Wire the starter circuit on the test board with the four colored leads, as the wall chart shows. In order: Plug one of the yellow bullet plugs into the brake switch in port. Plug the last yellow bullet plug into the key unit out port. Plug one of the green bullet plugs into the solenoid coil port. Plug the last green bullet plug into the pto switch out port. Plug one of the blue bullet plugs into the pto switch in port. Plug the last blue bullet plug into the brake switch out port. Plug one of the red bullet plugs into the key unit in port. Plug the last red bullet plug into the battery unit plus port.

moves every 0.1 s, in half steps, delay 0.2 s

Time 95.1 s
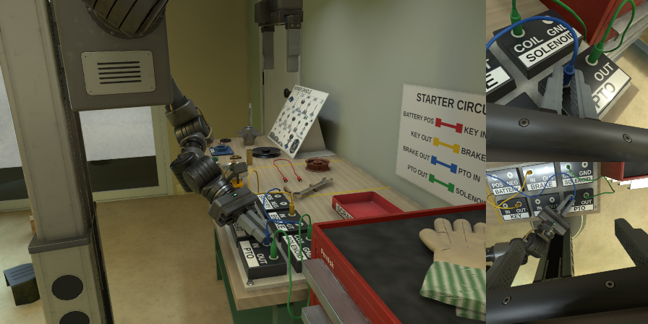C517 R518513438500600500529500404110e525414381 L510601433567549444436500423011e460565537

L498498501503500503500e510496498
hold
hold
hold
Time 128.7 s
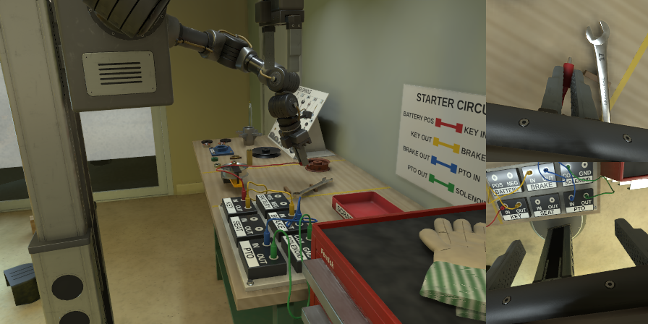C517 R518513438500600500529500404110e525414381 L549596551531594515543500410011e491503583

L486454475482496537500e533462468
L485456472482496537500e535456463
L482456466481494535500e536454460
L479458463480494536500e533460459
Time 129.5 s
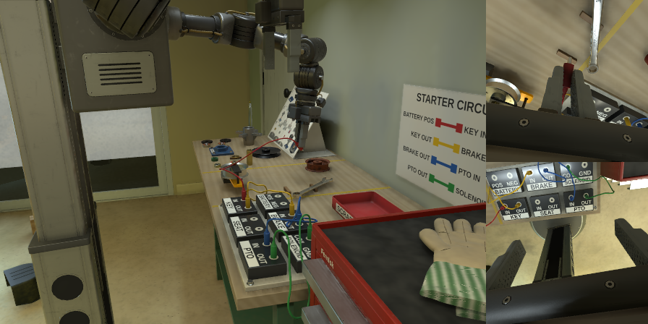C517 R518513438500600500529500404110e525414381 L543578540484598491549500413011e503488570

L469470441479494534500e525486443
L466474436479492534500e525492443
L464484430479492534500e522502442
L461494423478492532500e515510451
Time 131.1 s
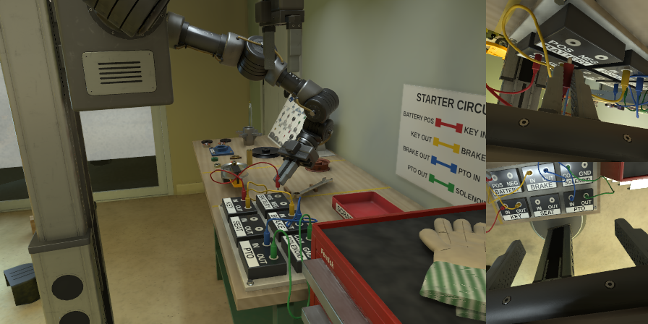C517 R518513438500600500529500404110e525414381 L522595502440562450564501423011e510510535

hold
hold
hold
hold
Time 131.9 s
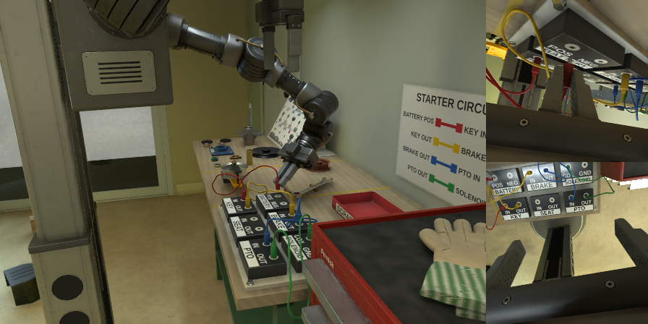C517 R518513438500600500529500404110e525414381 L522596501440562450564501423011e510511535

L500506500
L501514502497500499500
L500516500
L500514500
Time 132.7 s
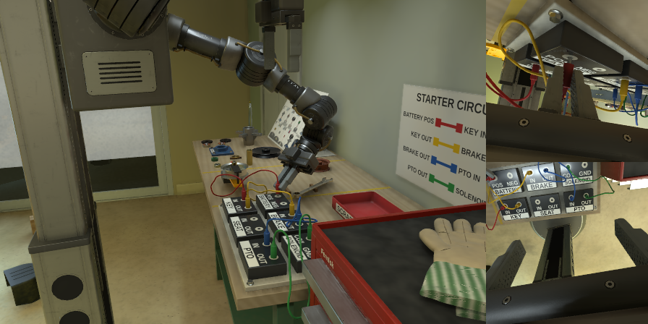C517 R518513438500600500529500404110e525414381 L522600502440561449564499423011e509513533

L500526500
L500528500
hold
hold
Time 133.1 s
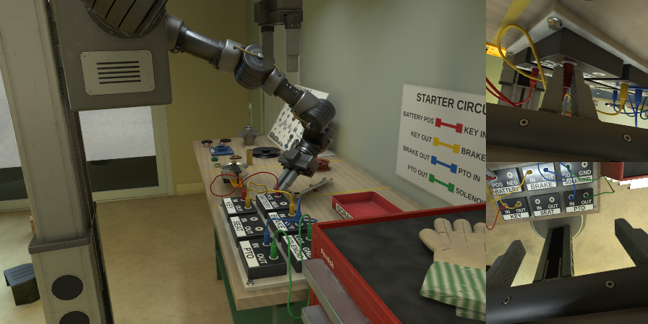C517 R518513437500600500529500404110e525414381 L522602502439560448564499424011e508516531

hold
hold
L500512500
L500504500504500499500
L500500500
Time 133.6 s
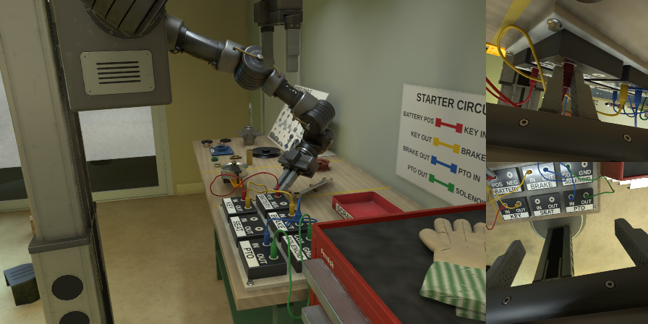C517 R517513437500600500529500404110e525414381 L522602502439560448564500423011e508517530

L500498500
hold
hold
L500498500500500500523
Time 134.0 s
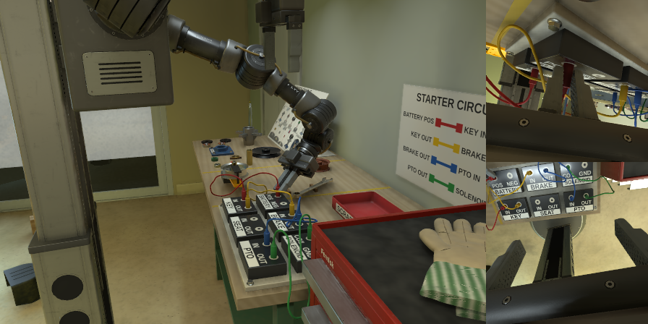C517 R518513438500600500529500404110e525414381 L522602501439561449564500423011e509516531

hold
hold
hold
hold
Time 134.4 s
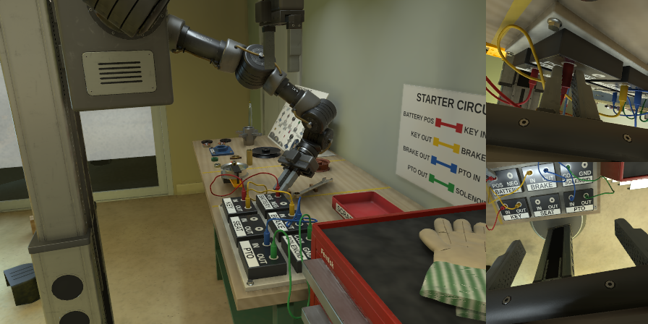C517 R518513438500600500529500404110e525414381 L522601501439561449564500423020e509515531

hold
L501498502
L508490510
L519478516499500498500
L530456527501500497500
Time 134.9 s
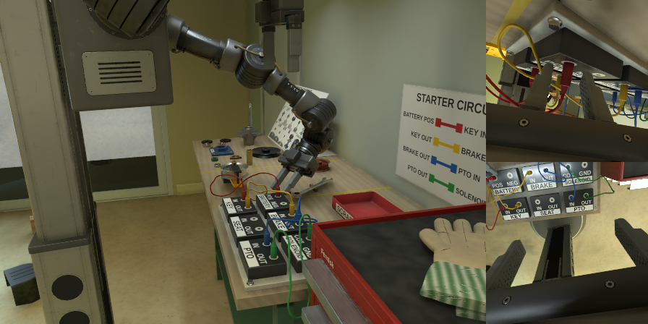C517 R518513438500600500529500404110e525414381 L523601502439561449564500423034e509515531

L535436534503502497500
L532416537507506491500
L524406534510510487500
L515402539514514482500
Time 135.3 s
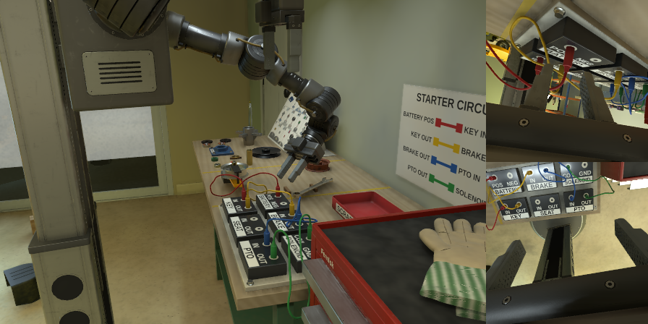C517 R518513438500600500529500404110e525414381 L528592507440563451564500423034e511509533

L508410544517518478500
L508426555518520474500
L507448562517522472500
L509470572517522472500e480436566
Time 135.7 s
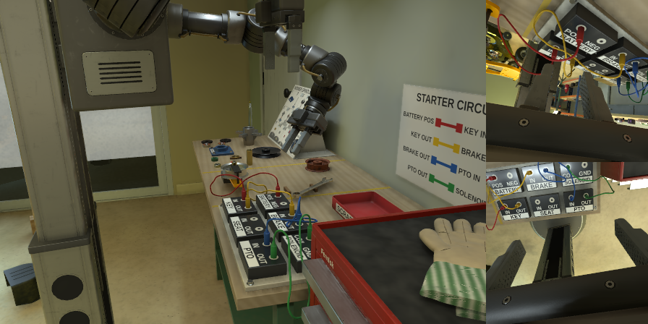C517 R518513437500600500529500404110e525414381 L532574515445575463556500417034e513490543

L511490577517520472500e481448561
L512504581516520470500
L514512580514520469500
L515520582514520469500
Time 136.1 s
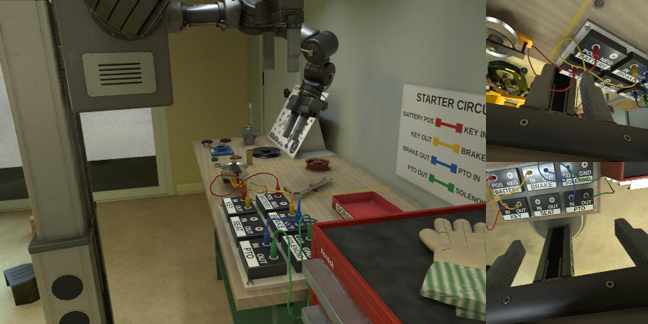C517 R518513438500600500529500404110e525415381 L534569529457588479544500410034e510477556

L517520581512520470500e468498562
L516516573511518472500e467502560
L516510563507514478500e474498542
L512504547505508485500e481494529
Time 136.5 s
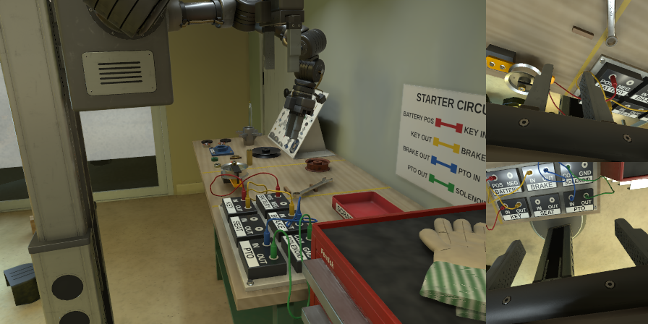C517 R518513438500600500529500404110e525414381 L537572545475596492531500405034e504474568

L510498531
L504498516
L502500506500500500500
hold
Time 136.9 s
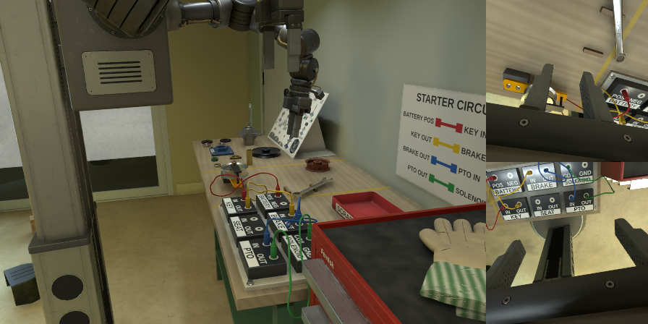C517 R518513438500600500529500404110e525414381 L539573553483598495526500403034e500473574

hold
hold
hold
hold
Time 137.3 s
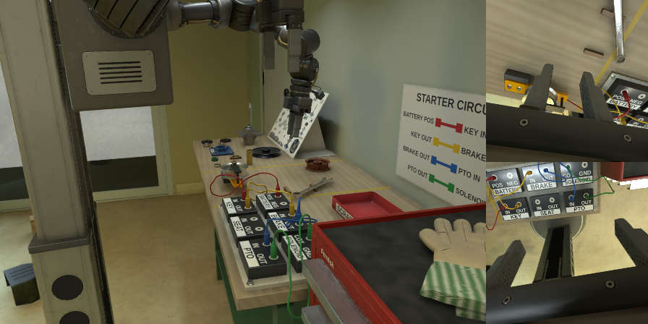C517 R518513438500600500529500404110e525414381 L539573554483598495526500403034e500473575

hold
hold
hold
hold
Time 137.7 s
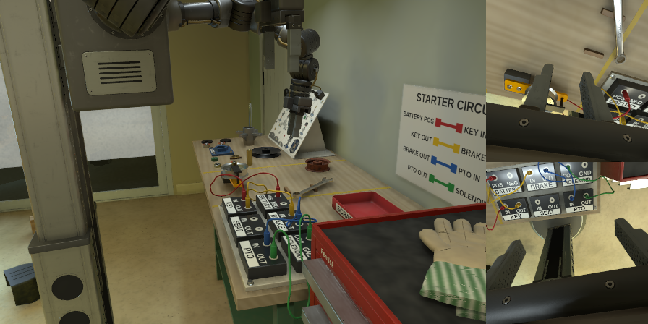C517 R518513438500600500529500404110e525414381 L539573554483598495526500403034e500473575

done
